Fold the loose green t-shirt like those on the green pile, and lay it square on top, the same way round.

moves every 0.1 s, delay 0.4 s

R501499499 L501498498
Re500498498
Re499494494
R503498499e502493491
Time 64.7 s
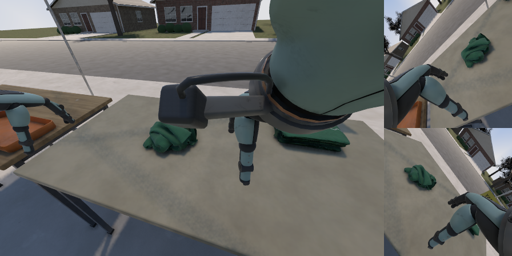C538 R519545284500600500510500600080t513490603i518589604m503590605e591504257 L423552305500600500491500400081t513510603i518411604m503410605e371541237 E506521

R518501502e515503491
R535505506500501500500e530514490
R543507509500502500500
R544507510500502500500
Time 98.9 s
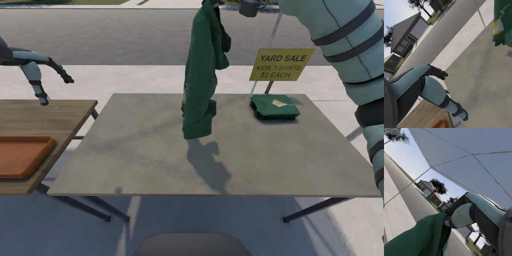C548 R511516357453566558459425551000t512531605i518541605m503541605e596548295 L415555324500600500501500400081t513510603i518411604m503410605e386507232 E500541

R502498500500509500500
R502498500500509500500
R502498500500509500500
R502499500500509500500
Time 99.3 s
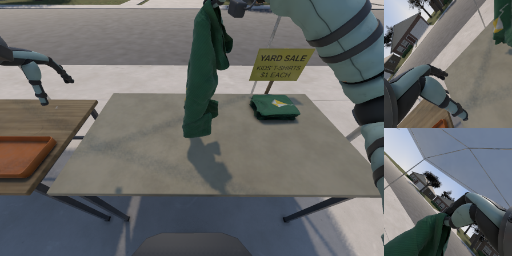C548 R512516358461566564466425557000t512531605i518541605m503541605e595547296 L415555324500600500501500400081t513510603i518411604m503410605e386507232 E500541

R502498500501509500500
R502498500500508500500
R502498500500508500500
hold
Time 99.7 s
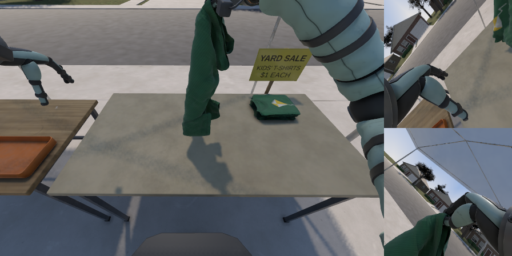C548 R512516358470566569474425561000t512531605i518541605m503541605e592545297 L415555324500600500501500400081t513510603i518411604m503410605e386507232 E500541

R501499499500502500500
R502499498
R502498498
hold
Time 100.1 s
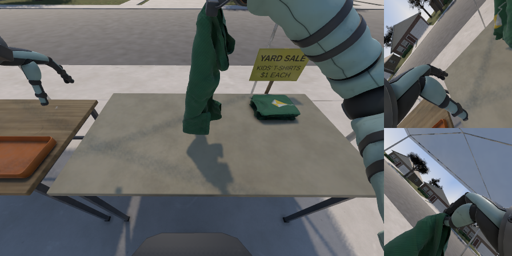C548 R513516359479566572482425564000t512531605i518541605m503541605e588544299 L415555324500600500501500400081t513510603i518411604m503410605e386507232 E500541

hold
hold
L500500500501501499500
L497506504505504498500
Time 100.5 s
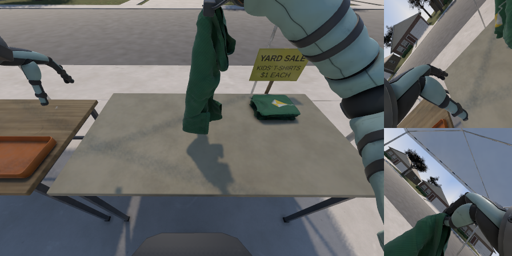C548 R514516359481566573483425564000t512531605i518541605m503541605e588544299 L415555324500600500501500400081t513510603i518411604m503410605e386507232 E500541

L496514509512508496500e482522499
L500522513518512493500e475535498
L510527514523518490500e471549500
L526527511527523488500e472561503
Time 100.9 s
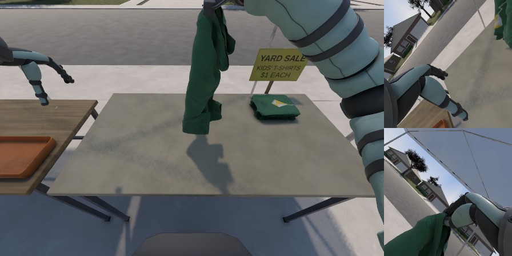C548 R513516359481566573483425564000t512531605i518541605m503541605e588544299 L415555325501600501500501400081t513510603i518411604m503410605e386508232 E500541

L544523503531526487500e477568506
L560514492533528485500e483571508
Re499500500 L568502481533528483500e491569512
L564494474530525483500e498560512
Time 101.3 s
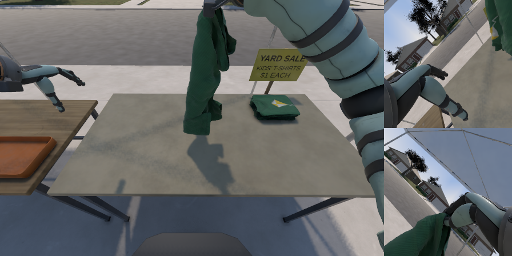C548 R513516359481566573483425564000t512531605i518541605m503541605e588544299 L416564332513596525483527405081t513510603i518411604m503410605e375524232 E500541

L553491471524520486500e503545512
L536490476516514490500e504529509
L518493487508507494500e503511507
L506497495e501500504
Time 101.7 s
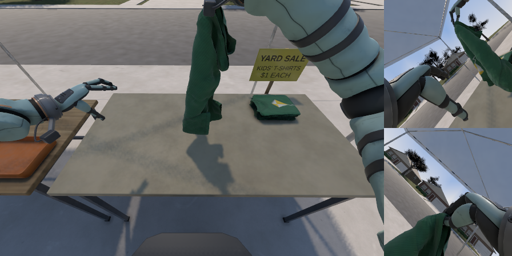C548 R514516359481566573483425564000t512531605i518541605m503541605e588544299 L441570331548569553461572442081t513510603i518411604m503410605e368554235 E500541

Le500497502
hold
hold
hold
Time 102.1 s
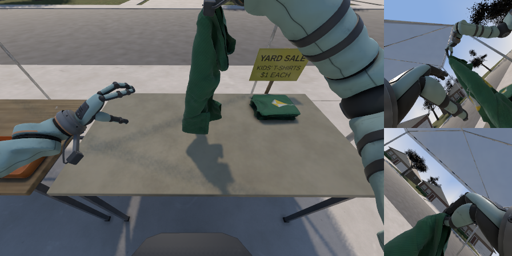C548 R513516359481566573483425564000t512531605i518541605m503541605e588544299 L458566322569546556465589471081t513510603i518411604m503410605e369568238 E500541

hold
hold
hold
hold
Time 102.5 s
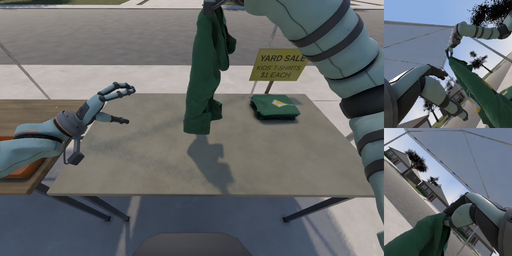C548 R513516359481566573483425564000t512531605i518541605m503541605e588544299 L458566322569545556465589471081t513510603i518411604m503410605e369567239 E500541

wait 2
Le500492503
Le499481504
Le499473505
Le500469506
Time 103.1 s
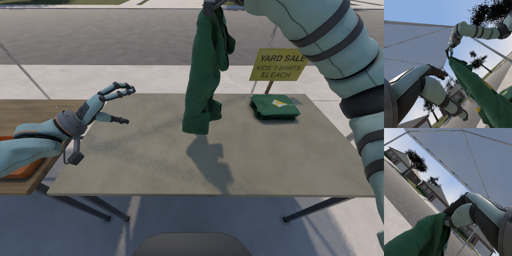C548 R513516359481566573483425564000t512531605i518541605m503541605e588544299 L458566322569546556465589471081t513510603i518411604m503410605e369567239 E500541

Le502469508
Le504473509
Le503479506
Le503482505
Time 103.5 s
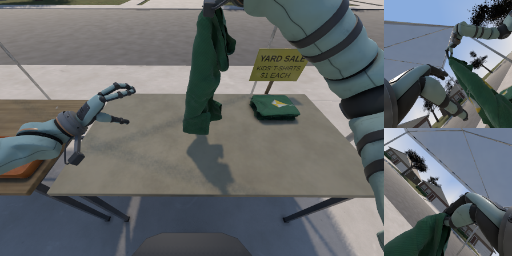C548 R513516360481566573483425564000t512531605i518541605m503541605e588544299 L458567322569545556465589471081t513510603i518411604m503410605e369560240 E500541

Le503485505
Le503485505
Le503487505
Le503489505
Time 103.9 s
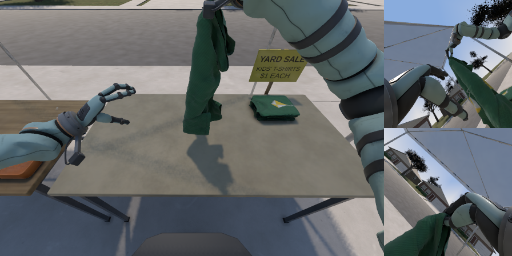C548 R513516359481566572483425564000t512531605i518541605m503541605e588544299 L458567322569545556465589471081t513510603i518411604m503410605e369547242 E500541

Le503490505
Le504489506
Lm500501500e504489506
L505498499500499497500t500494501i500506501m500506500
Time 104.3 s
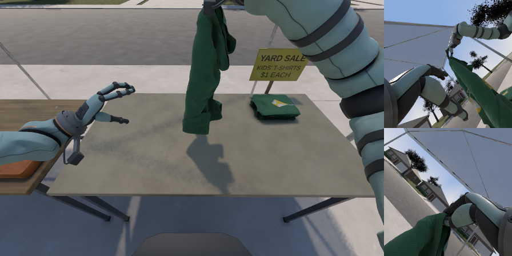C548 R513516359481566573483425564000t512531605i518541605m503541605e588544299 L458566322569545556465589471081t513510603i518411604m503410605e371540244 E500541

L511498498499496492500t500489501i500511501m500512500
L515499498498494488500t500489501i500512501m500512500e505506520
L516498498498493487500t500488500i500511500m500512500
L516497499498493488500t500489500i500511500m500512500
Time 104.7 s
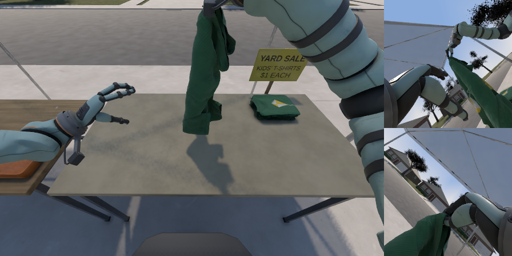C548 R513516359481566573483425564000t512531605i518541605m503541605e588544299 L458566322570545556466589471081t513510603i518411604m503411605e372536246 E500541

L516497498498493488500t500495500i500502500m500502500
L516498497499493487500t501482498i500511499m500506499
L516498498499494487500t500496500i500503500m500503500
L516498498498494488500t500490499i500507499m500506499
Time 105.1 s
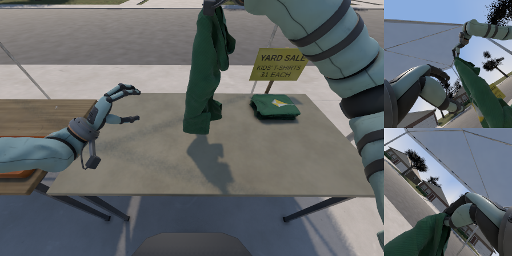C548 R513516359481566573483425564000t512531605i518541605m503541605e588544299 L464565322571534561485593467059t513497605i518426606m503425605e374537253 E500541

L516497498498493488500t499504500i500499500m500502500
L516497498498493487500
L517498498499494487500
L517498498499494488500
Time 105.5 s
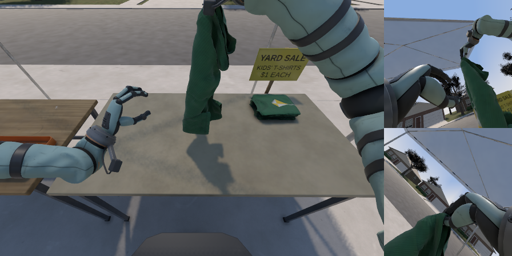C548 R513516359481566573483425564000t512531605i518541605m503541605e588544299 L471564322570521568507593464039t513485604i518434605m504432605e378544264 E500541

L516498498498493487500
L516498498498493487500
L516497498499494488500
L517497498499494488500
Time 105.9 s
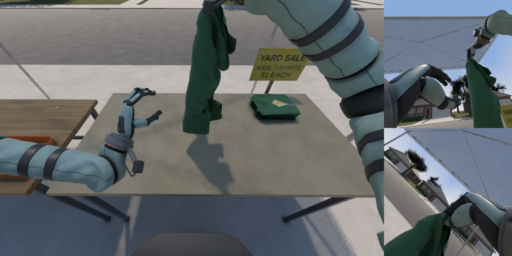C548 R513516359481566573483425564000t512531605i518541605m503541605e588544299 L477564322566510574528588463042t512488604i518433605m504433605e385555275 E500541

L517497497498493487500
L516497497498493487500e534534508
L516497498499494487500
L516497498499494488500
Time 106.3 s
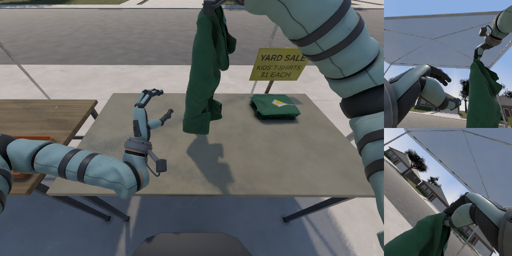C548 R513516359481566573483425564000t512531605i518541605m503541605e588544299 L484563322559500580548580464042t512488604i518433605m504433605e396569284 E500541

L516498498498494488500
L516497498498494487500
L516497498499493487500
L518496500500494487500
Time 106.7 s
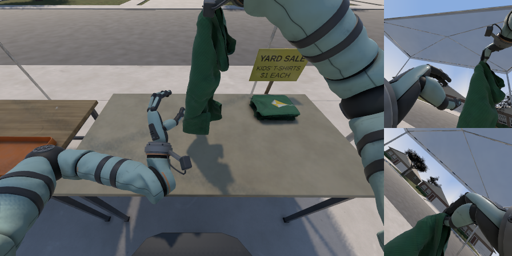C548 R513516359481566573483425564000t512531605i518541605m503541605e588544299 L491562322550491586567567468042t512488604i518433605m504433605e411586288 E500541

L521495505501496487500
L522494509501497487500
L523494510501497487500e535496504
L523494510501497487500
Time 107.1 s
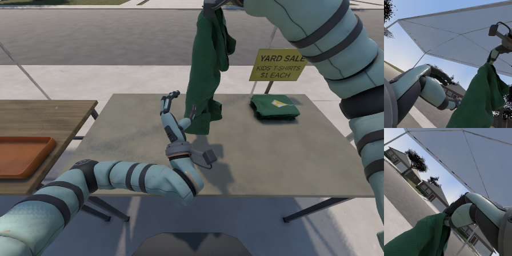C548 R513516359481566573483425564000t512531605i518541605m503541605e588544299 L498562322538485591582552474042t512488604i518433605m504433605e428600286 E500541

L522494510501497487500
L522493510502497487500e533489503
L522493509502498488500e532482506
L522494510501498487500e531478506
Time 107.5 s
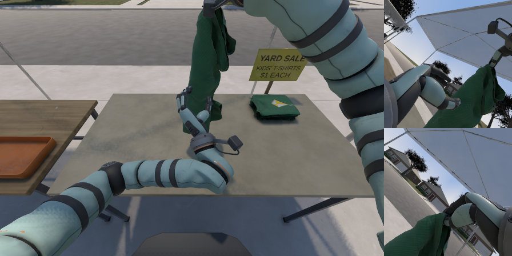C548 R513516359481566573483425564000t512531605i518541605m503541605e587544299 L508559327529477593592534480042t512488604i518433605m504433605e446603286 E500541

L522493510501497487500e532475504
L516495506500498491500e523481502
L506497501
hold
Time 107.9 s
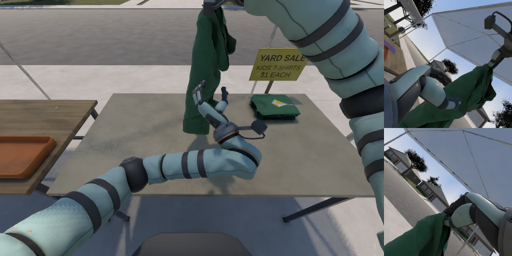C548 R513516359481566573483425564000t512531605i518541605m503541605e587544299 L517557332520469593598516485042t512488604i518433605m504433605e461598287 E500541

hold
hold
hold
hold
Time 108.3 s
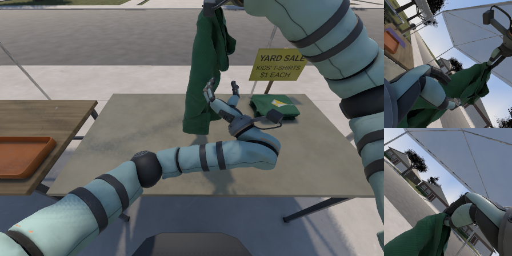C548 R513516359481566573483425564000t512531605i518541605m503541605e587544299 L523556334514467593599505487042t512488604i518433605m504433605e471591287 E500541

L498497498
L498497497
hold
hold
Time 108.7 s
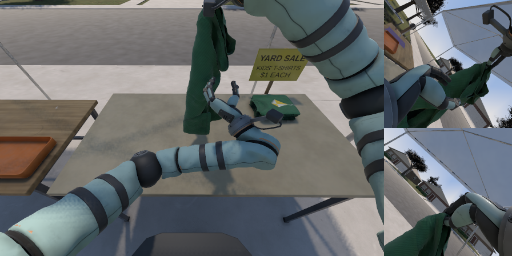C548 R513516359481566573483425564000t512531605i518541605m503541605e587544299 L523556334514467593599505487042t512488604i518433605m504433605e471591287 E500541

hold
hold
L500496504
L500495509e499484510
L501495510e499480511
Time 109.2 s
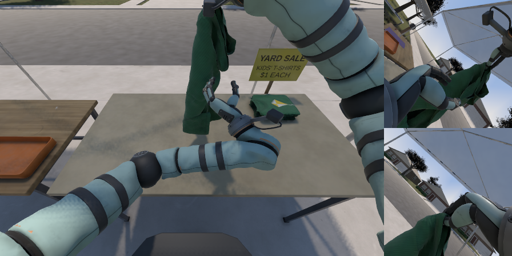C548 R513516359481566573483425564000t512531605i518541605m503541605e587544299 L523555334514467593599505487042t512488604i518433605m504433605e471591287 E500541

L501494510e499480510
L501494509e500480510
L500494509e500480509
L500494510e500480508
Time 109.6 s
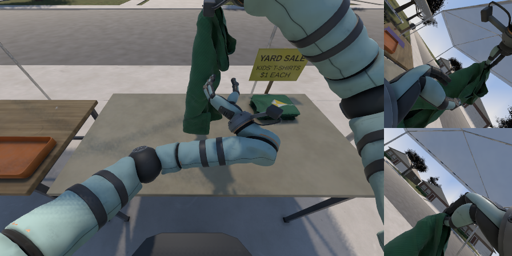C548 R513516359481566573483425564000t512531605i518541605m503541605e587544299 L523554337514467593599505487042t512488604i518433605m504433605e471588289 E500541

L501494509e501480507
L501495509e502481506
L500494510e502482505
L500494509e502483504
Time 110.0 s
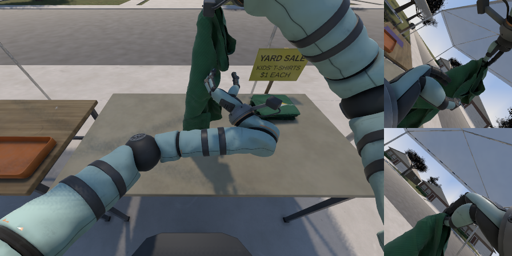C548 R513516359481566573483425564000t512531605i518541605m503541605e587544299 L524552342514467593599505487042t512488604i518433605m504433605e471580293 E500541

L500495508e503484504
L500496504500500499500e502490502
hold
hold
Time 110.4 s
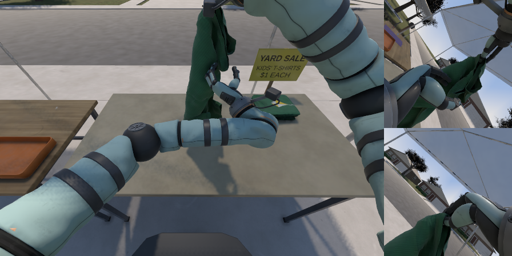C548 R513516359481566573483425564000t512531605i518541605m503541605e587544299 L525551347514467593599505487042t512488604i518433605m504433605e471572295 E500541

hold
hold
hold
L498499497
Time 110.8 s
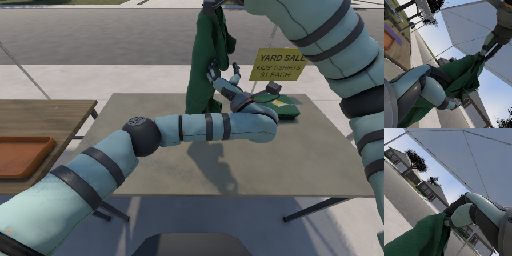C548 R513516359481566573483425564000t512531605i518541605m503541605e587544299 L526549349513467593599505487042t512488604i518433605m504433605e472568296 E500541

hold
L498498498
hold
hold
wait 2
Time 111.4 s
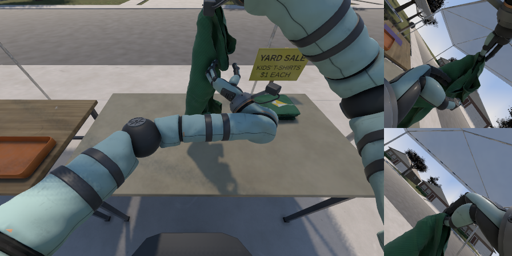C548 R513516359481566573483425564000t512531605i518541605m503541605e587544299 L525550349514467593599505487042t512488604i518433605m504433605e472569296 E500541

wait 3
Lt500498500i500502500m500501500
Lt500495500i500505500m500504500
hold
Lt500495500i500505500m500504500
Li500505500m500504500
Lt500497500i500505500m500504500
Lt500497500i500505500m500504500
Lt500497500i500505500m500504500
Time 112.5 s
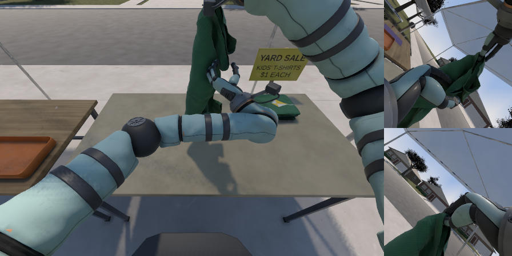C548 R513516359481566573483425564000t512531605i518541605m503541605e587544299 L525549349514467593599505487035t512484604i518437605m504436605e472569296 E500541

Lt500497500i500505500m500504500
Lt500497500i500505500m500504500
Lt500497500i500505500m500504500
Lt500497500i500505500m500504500
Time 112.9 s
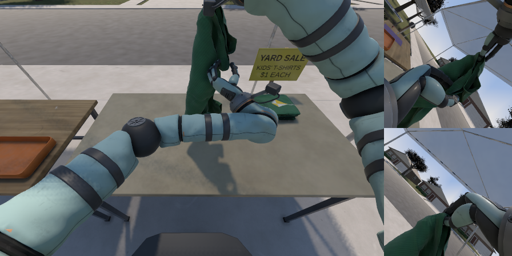C548 R513516359481566573483425564000t512531605i518541605m503541605e587544299 L525549349514467593599505487026t513481604i518443605m504441605e472569296 E500541

Lt500496500i500505500m500504500
Lt500496500i500505500m500504500
Lt500496500i500505500m500504500
Lt500496500i500506500m500504500
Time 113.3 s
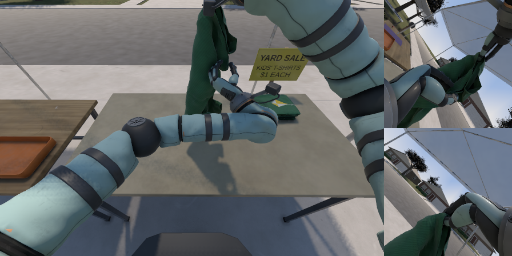C548 R513516359481566573483425564000t512531605i518541605m503541605e587544299 L525549349514467593599505487018t513478604i518449605m504446605e472569296 E500541

Lt500496500i500506499m500504500
Lt500496500i500506498m500504500
Lt500496500i500505498m500504500
Lt500495500m500505500
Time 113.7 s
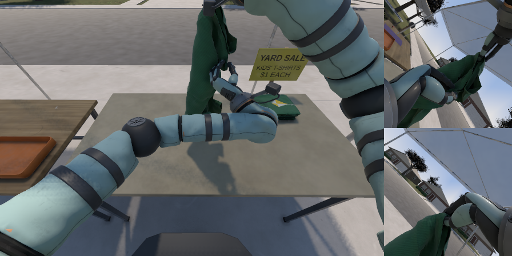C548 R513516359481566573483425564000t512531605i518541605m503541605e587544299 L525549349514467593599505487008t513474604i518455606m504450605e472569296 E500541

Lt500494500i500503499m500505500
Lt500493499m500505500
Lt500492499m500505500
Lt500492498i499502499m500501499
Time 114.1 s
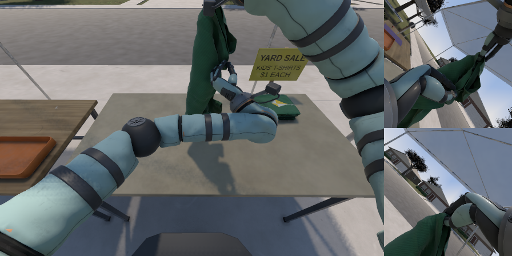C548 R513516359481566573483425564000t512531605i518541605m503541605e587544299 L525549349514467593599505487002t513471605i518459605m504455605e472569296 E500541

Lt502478491i498512495m500506496
Lt504465482i497521489m501511493
Lt506460476i496526485m501514492
hold
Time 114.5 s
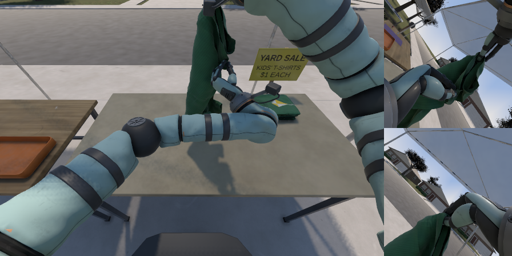C548 R513516359481566573483425564000t512531605i518541605m503541605e587544299 L525549349514467593599505487000t513470606i519458605m503459606e472569296 E500541

hold
hold
hold
hold
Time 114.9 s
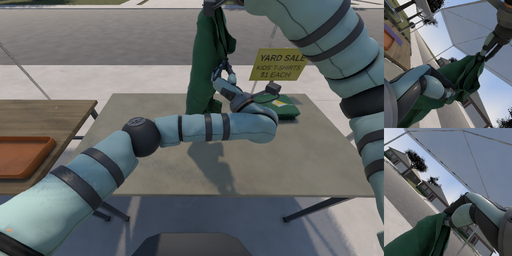C548 R513516359481566573483425564000t512531605i518541605m503541605e587544299 L525549349514467593599505487000t512466605i518458605m503458606e472569296 E500541

hold
hold
Lm501515491
hold
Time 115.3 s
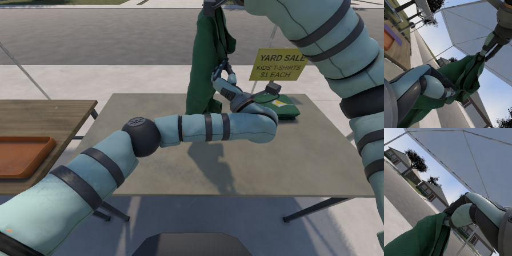C548 R513516359481566573483425564000t512531605i518541605m503541605e587544299 L525549349514467593599505487000t512466605i518459605m503458606e472569296 E500541

hold
hold
Li496525485
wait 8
R500499498500499500500 L496498496503500503500
R503500498500498500500 L494498495505501505500e491507502
R503500498500498500500 L493497495506503505500e487507503
R503500498500498500500 L493497495506504504500e485504504
R504500498500498500500 L493498495506505504500e484504504
R504500498500498500500 L493498495506505505500e484505504
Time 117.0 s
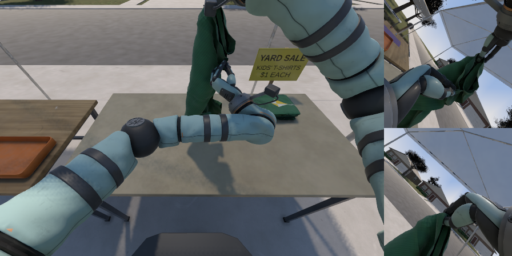C548 R514516359480566572483425564000t512531605i518541605m503541605e588544298 L525549349515465592599508487000t511466605i518459605m503459606e471569296 E500541

R503499498 L493497495507505505500e483501505
R503500498500498500500 L493498496507505505500
R503500498 L493498496507505505500
R504500498501498500500 L494497495507506505500
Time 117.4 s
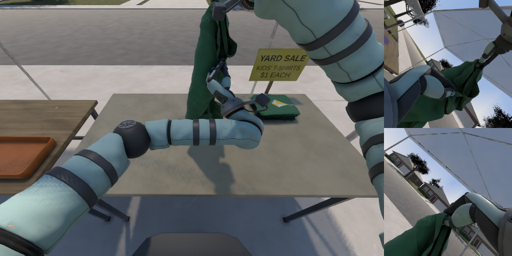C548 R516517359478566572481425563000t512531605i518541605m503541605e591545297 L523549347524459588597516482000t511466605i518459605m503458606e465573298 E500541

R504500498501498500500 L493497495507506506500e483496504
R504499498500498500500 L493497496507505506500e482500502
R503500498 L493497496506505506500e483497502
R503500498500498500500 L493497496506506507500
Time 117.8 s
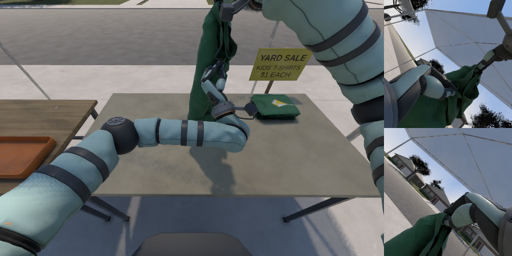C548 R518518358476566571479425563000t512531605i518541605m503541605e593546296 L521548345534452581593526476000t511466605i518459605m503458606e457572300 E500541

R503500498500498500500 L493497496507506507500
R504500498500498500500 L493497496507506507500
R504500498500498500500 L494497496506506508500
R503500498500498500500 L494497496506505508500
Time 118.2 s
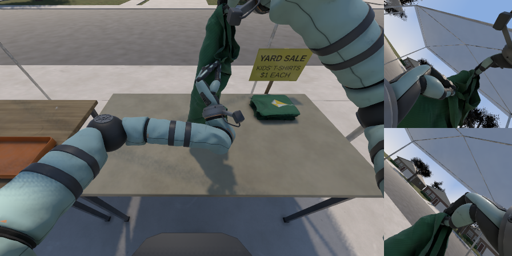C548 R520519359474566571477425562000t512531605i518541605m503541605e596548295 L518548344546449573588538471000t511466605i518459605m503458606e449571301 E500541

R503500498500498500500 L493496496506505508500
R504500498500498500500 L493496496506506508500
R502500498500498500500 L492495497506505508500
R500500498500498500500 L490494498505504508500
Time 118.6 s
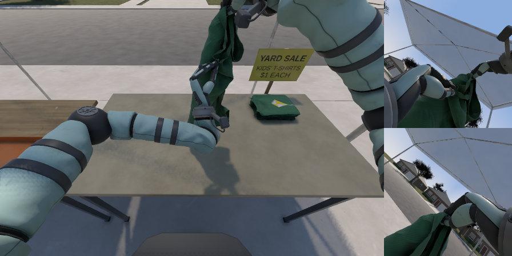C548 R522519358471566570475425561000t512531605i518541605m503541605e599549293 L516547342558448563580551468000t511466605i518459605m503458606e441566302 E500541

R499500498500498500500 L489493498505505508500
R499500498500498500500 L489493499505504509500
L490493499505504509500e485478497
R499499498500498500500 L490493499504504509500e486477496
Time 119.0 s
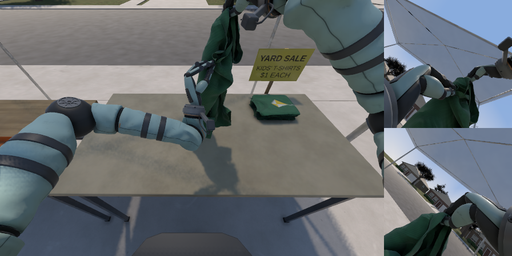C548 R523520358469566569473425560000t512531605i518541605m503541605e601550292 L514546341569451554570563467000t511466605i518459605m503458606e434559303 E500541

R500500497 L490493499504503509500e485478495
R500500497500498500500 L490493498504503509500
R500500498500498500500 L490493498503503510500
R500500499500498500500 L489492499502503510500
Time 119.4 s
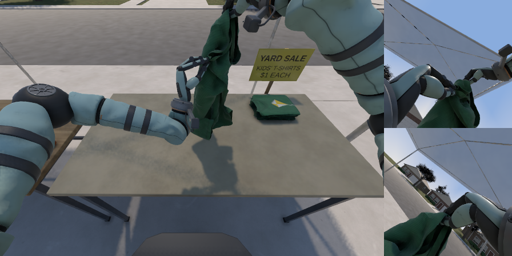C548 R523521358467566568472425560000t512531605i518541605m503541605e602550292 L510544341579458545559574467000t511466605i518459605m503458606e426551301 E500541

R499500498500498500500 L490493498502503510500
R499500498501498500500 L490493498503502510500
R500500498501498500500 L490493498502502510500
R500500498500498500500 L491493499501502511500
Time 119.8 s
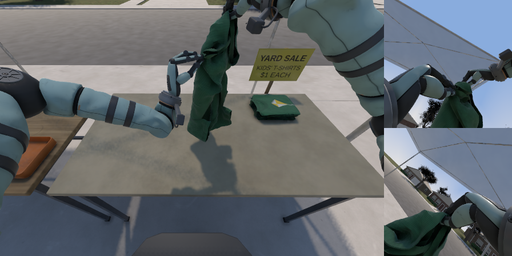C548 R524521357465566566470425559000t513531605i518541605m503540605e603551291 L505542341586468540545584469000t511466605i518459605m503458606e420541299 E500541

R500500498500498500500 L491492499501501511500
R500500498500498500500 L490492498501501511500e492479488
R499500498500498500500 L491493497501501511500
R500500498500498500500 L491492498501500511500
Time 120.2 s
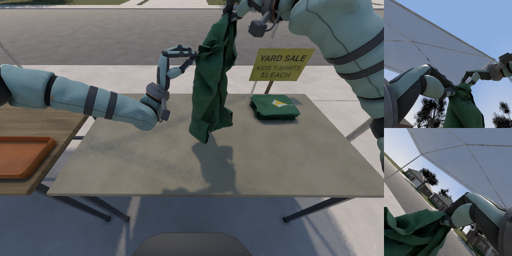C548 R524522357463566566468425557000t513531605i518541605m503540605e604552290 L501540340591481536530590470000t511466605i518459605m503458606e413533294 E500541

R500500498 L490492498500499511500
R500500498500498500500 L491492498500499511500
R498501497 L493490500500499511500
R496502497500498500500 L494487502500499510500
